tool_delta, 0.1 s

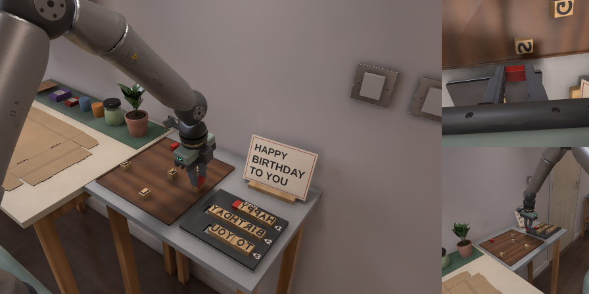R -50 574 708, 6 99 8, 58 -10 81, 25. Base. Camera 645, 1 56 83, 100 -2 0

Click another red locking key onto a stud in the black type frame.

R465477500498500500475 B500500500
